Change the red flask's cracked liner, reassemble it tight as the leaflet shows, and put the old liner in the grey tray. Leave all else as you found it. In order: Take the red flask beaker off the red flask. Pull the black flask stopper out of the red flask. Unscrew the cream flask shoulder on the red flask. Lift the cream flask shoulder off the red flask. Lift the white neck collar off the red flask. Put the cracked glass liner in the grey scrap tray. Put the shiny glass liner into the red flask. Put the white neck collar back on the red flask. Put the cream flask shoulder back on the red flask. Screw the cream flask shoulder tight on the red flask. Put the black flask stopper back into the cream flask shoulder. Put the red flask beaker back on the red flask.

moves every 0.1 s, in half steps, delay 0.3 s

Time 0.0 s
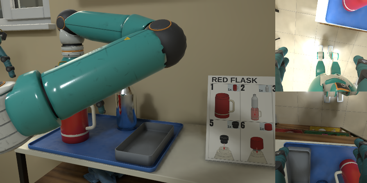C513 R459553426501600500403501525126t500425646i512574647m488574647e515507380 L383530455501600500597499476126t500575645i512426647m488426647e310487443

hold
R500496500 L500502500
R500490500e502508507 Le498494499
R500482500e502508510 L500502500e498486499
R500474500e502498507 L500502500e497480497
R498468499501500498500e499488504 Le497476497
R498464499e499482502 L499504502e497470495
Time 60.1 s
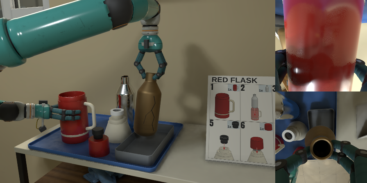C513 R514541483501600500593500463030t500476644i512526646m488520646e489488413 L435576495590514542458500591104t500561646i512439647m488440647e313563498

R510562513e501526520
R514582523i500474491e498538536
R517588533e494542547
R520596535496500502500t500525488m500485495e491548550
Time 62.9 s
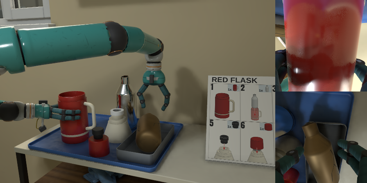C513 R518575498500600500597500474068t500456645i512541647m488542647e483506433 L435576496590514542458500591104t500561646i512439647m488440647e313563498

R492508512500490500500
R493508515500490500500
R493508515500490500500
R494508513500490500500
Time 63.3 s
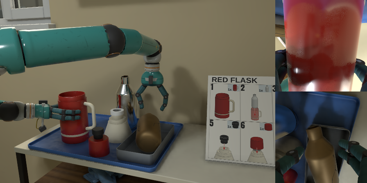C513 R516576501500600500598500482069t500457645i512543647m488542646e481507436 L435576496590514542458500591104t500561646i512439647m488440647e313563498

R492508512500490500500
R491508513500490500500
R493508515500490500500
R496504510
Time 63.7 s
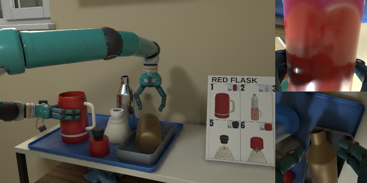C513 R514578504500600500599500489068t500457645i512542647m488542647e479509440 L435576496590514542458500591104t500561646i512439647m488440647e313563498

hold
R500500500
hold
hold
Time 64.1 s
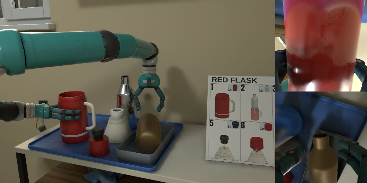C513 R513579507500600500600500496068t500457645i512542647m488542647e476511443 L435576496590514542458500591104t500561646i512439647m488440647e313563498

hold
hold
hold
R501500498
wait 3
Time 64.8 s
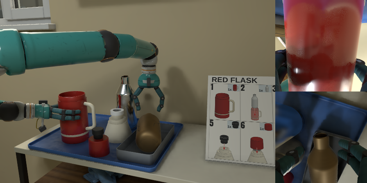C513 R513579507500600500600500496068t500457645i512542647m488542647e477511443 L435576495590514542458500591104t500561646i512439647m488440647e313563498

R500514500t500505500i500495499m500495500
R499526502
R499530502t500505500i500495500m500495500
R500526500t500505500i500495500m500495500
R500524500t500505500i500495500m500495500
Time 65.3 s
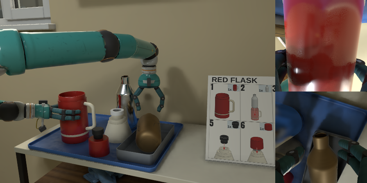C513 R513581507500600500600500496064t500459645i512540647m488540647e476512443 L435576495590514542458500591104t500561646i512439647m488440647e313563498

R500522500t500505500i500495500m500495500
R500522500t500505500i500495500m500495500
R503520500t500505500i500495500m500495500
R502520501t500505500i500495500m500495500
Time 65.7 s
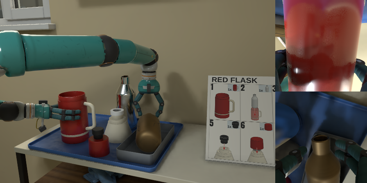C513 R513586507500600500600500496053t500465645i512535646m488534647e475516444 L435576495590514542458500591104t500561646i512439647m488440647e313563498

R499520502t500505500i500495500m500495500
R500514500t500505500i500495500m500495500
Rt500500501i500495500m500498500
Rt500499500i500495500m500500499
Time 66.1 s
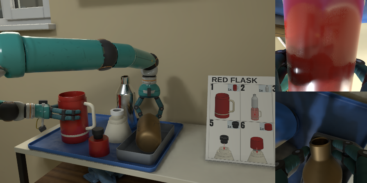C513 R513590507500600500600500496043t500470645i512530647m488529647e474518445 L435576495590514542458500591104t500561646i512439647m488440647e313563498

Rt500508498i500496499m500495499
Rt500521493i500488496m500486496
Rt500531487i500480493m500477493
Rt500532485i500477491m500475491
Rt500531486i500476491m500474491
hold
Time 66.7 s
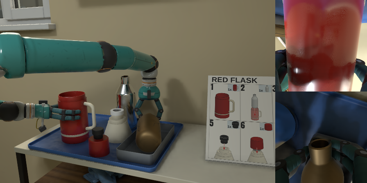C513 R513592507500600500600500496035t500474645i512525646m488526646e474519445 L435576495590514542458500591104t500561646i512439647m488440647e313563498

hold
R504494495500504500500
R509488489500508500500
R516490482500514500500
R518498479500518500500
R518502476500520500500
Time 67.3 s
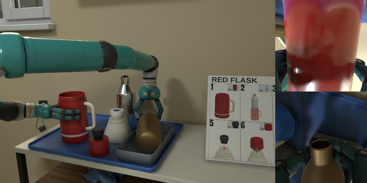C513 R514591506500600500600500493034t500474645i512525646m488526646e475518444 L435576495590514542458500591104t500561646i512439647m488440647e313563498

R518502476500520500500
R519500474499520502500
R520504477499518502500
R516508482500516500500e508496491
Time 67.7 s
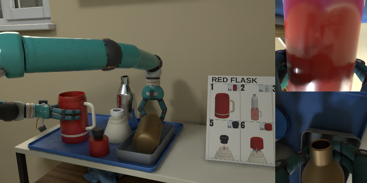C513 R518591501500600500598500479034t500474645i512525646m488526646e479517439 L435576495590514542458500591104t500561646i512439647m488440647e313563498

R510514488500510500500
R505516494500506500500
R500520497
hold
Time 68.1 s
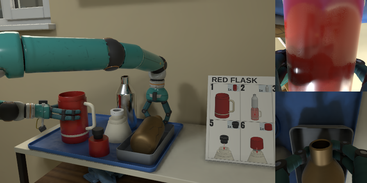C513 R521592497500600500595500468034t500474645i512525646m488526646e481517437 L435576495590514542458500591104t500561646i512439647m488440647e313563498

hold
R500500500
hold
Rt500523491i500482494m500481494
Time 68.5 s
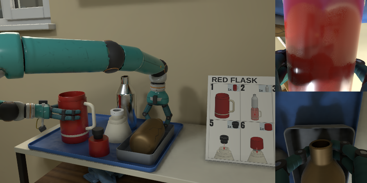C513 R521595497500600500595500467034t500474645i512525646m488525646e480518437 L435576495590514542458500591104t500561646i512439647m488440647e313563498

R500498500t500508498i500494499m500493499
Rt500499500i500501500m500501500
R502496501t500498500i500502500m500502500
Rt500497500i500503500m500503500
Rt500497500i500504500m500504500
R500496500t500487500i500513500m500513500
R500474500t500485500i500514500m500514500
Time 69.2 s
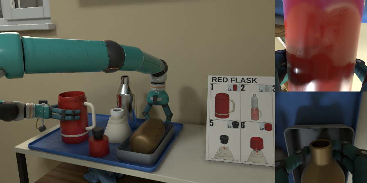C513 R521594497500600500594500467040t500471645i512528646m488528647e480518437 L435576495590514542458500591104t500561646i512439647m488440647e313563498

R500448500t500488500
R500422500506498500500i500506500
R498406499511496496500
R497392497520494496500e532424432
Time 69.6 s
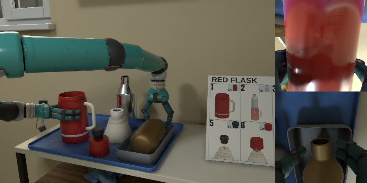C513 R521591497500600500595500467063t500459645i512539647m488540647e481517437 L435576495590514542458500591104t500561646i512439647m488440647e313563498

R497390497525492495500
R497390497528492495500
R494392500531492495500
R490394505531490495500
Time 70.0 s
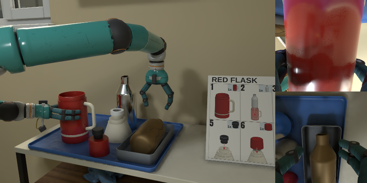C513 R521567497503599513596501472070t500456645i512543647m488543647e488500422 L435576495590514542458500591104t500561646i512439647m488440647e313563498

R481402510532490493500
R462420523535490493500
R446444535536490494500e504484456
R430472548534490495500e501488472
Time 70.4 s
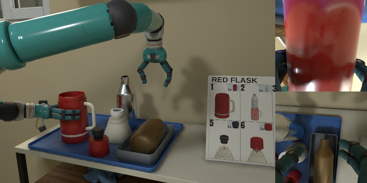C513 R519547498505594533597502478070t500456645i512543647m488543647e490493411 L435576495590514542458500591104t500561646i512439647m488440647e313563498

R418496556534490495500
R413510557531490495500
R418512556530492496500
R437512543524494497500
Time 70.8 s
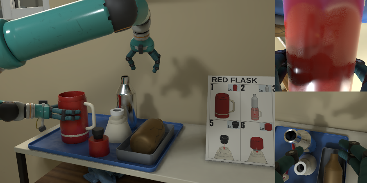C513 R504537509507581559599501487070t500456645i512543647m488543647e491489401 L435576495590514542458500591104t500561646i512439647m488440647e313563498

R457510529515496497500
R478506513507498498500
R493502505503498500500
R500500500
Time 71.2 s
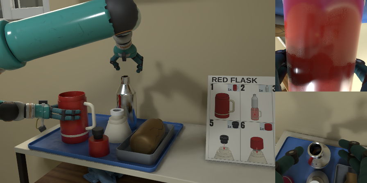C513 R490539519506569572600500492070t500456645i512543647m488543647e492491403 L435576495590514542458500591104t500561646i512439647m488440647e313563498

hold
R500504500t500505501i500496500m500496500
R499514502i500495500m500495500
R499524502t500505500i500495500m500495500
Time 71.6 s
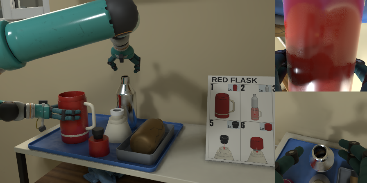C513 R489539519505568573600500493070t500456645i512543647m488543647e492492403 L435576495590514542458500591104t500561646i512439647m488440647e313563498

R497528500t500505500i500495500m500495500
R497526500t500505500i500495500m500495500
R497524503t500505500i500495500m500495500
R499522504t500505500i500495500m500495500
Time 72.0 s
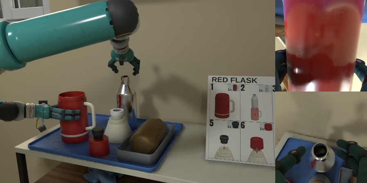C513 R489543520505568573600500493061t500461646i512538647m488538647e492492404 L435576495590514542458500591104t500561646i512439647m488440647e313563498

R500522503t500505500i500495500m500495500
R500522503t500505500i500495500m500495500
R500520503t500505500i500495500m500495500e499500507
R500518503t500505500i500495500m500495500
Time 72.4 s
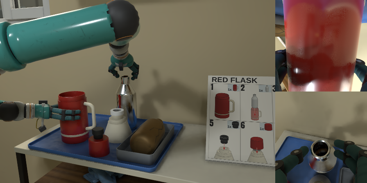C513 R488548520505568573600500493048t500467646i512532647m488532647e492495405 L435576495590514542458500591104t500561646i512439647m488440647e313563498

R502512501t500501500i500495500m500495500
Ri500495500m500495500
Rt500501500i500499500m500499500
Rt500515496i500492498m500491498
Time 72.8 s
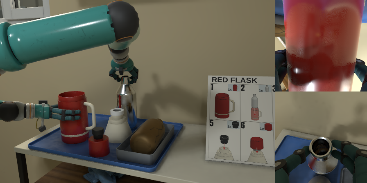C513 R488552521505568573600500493039t500471646i512527647m488527647e492495406 L435576495590514542458500591104t500561646i512439647m488440647e313563498

Rt500528489i500483494m500482494
Rt500536483i500475490m500474490
Rt500533484i500475490
Rt500533485i500474490m500473490
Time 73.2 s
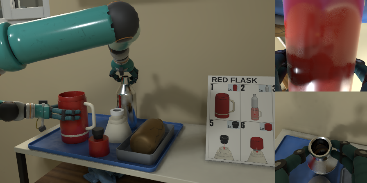C513 R488552521505568573600500493035t500473645i512525647m488526647e492495406 L435576495590514542458500591104t500561646i512439647m488440647e313563498

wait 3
R499484502
R499464502
R499434502
R500416500
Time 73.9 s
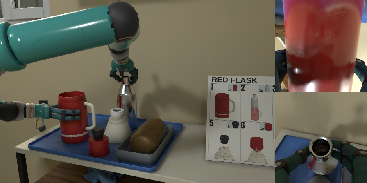C513 R488551520506569572600500493034t500474645i512525646m488526647e492495406 L435576495590514542458500591104t500561646i512439647m488440647e313563498

R500404500
R500398500
R500396500e490466499
R498396499
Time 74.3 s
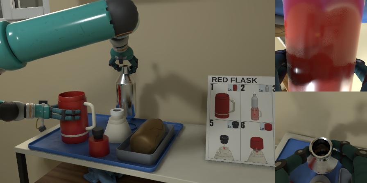C513 R488535521505568573600500493034t500474645i512525646m488526647e491491404 L435576495590514542458500591104t500561646i512439647m488440647e313563498

R493398496500496500500
R482404490500492500500
R462416480500484500500
R441434467500476500500
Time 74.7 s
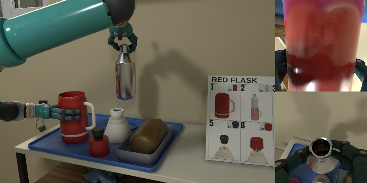C513 R488513520505568573600500493034t500474645i512525646m488526647e489484405 L435576495590514542458500591104t500561646i512439647m488440647e313563498

R426462457500470500500
R417484452500466500500e502492467
R414498450500466500500
R413500451500464500500
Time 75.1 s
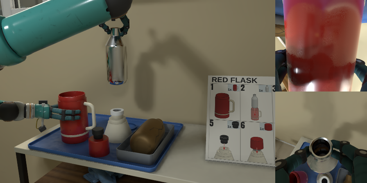C513 R476499514493568573600500509034t500474645i512525646m488526647e489481401 L435576495590514542458500591104t500561646i512439647m488440647e313563498

R414502452500464500500
R414502452500464500500m500472489
R414502452499464502500
R422502456499468502500
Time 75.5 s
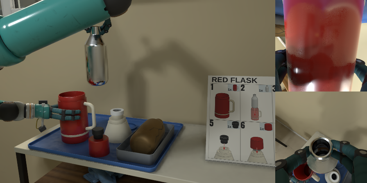C513 R459499505477568569595499532034t500474645i512525646m488526647e489481396 L435576495590514542458500591104t500561646i512439647m488440647e313563498

R439502466500474500500
R460500479500482500500
R481500489
hold
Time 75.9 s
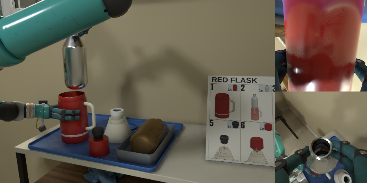C513 R440499495460569561583499555034t500474645i512525646m488526647e489481393 L435576495590514542458500591104t500561646i512439647m488440647e313563498

hold
hold
R500512503498498499500
R499526502497498497500
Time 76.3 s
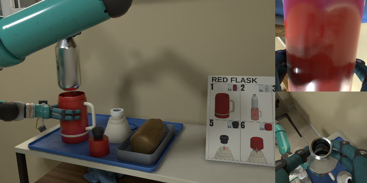C513 R437500493458569559581500558034t500474645i512525646m488526647e489481393 L435576495590514542458500591104t500561646i512439647m488440647e313563498

R500536500497500497500
R502540501e502502494
R500548500e502504491
R500552500
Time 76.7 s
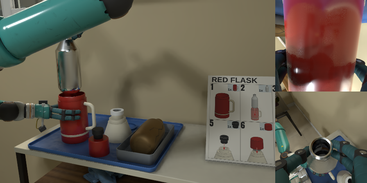C513 R437504494459570558581499559034t500474645i512525646m488526647e490482394 L435576495590514542458500591104t500561646i512439647m488440647e313563498

R500570500
R502582501
R503590500
R501590498
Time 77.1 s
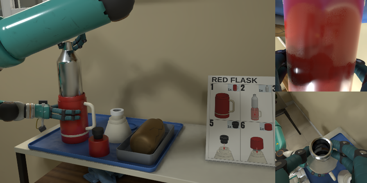C513 R437517494459570558581499559034t500474645i512525646m488526647e490484392 L435576495590514542458500591104t500561646i512439647m488440647e313563498

R500590500499502502500
R500586500
R500570500500500500500e503512508
R500550500
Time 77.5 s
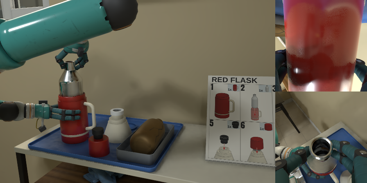C513 R437536494459570558581500558034t500474645i512525646m488526647e492489393 L435576495590514542458500591104t500561646i512439647m488440647e313563498

R500530500
R501524498
hold
hold
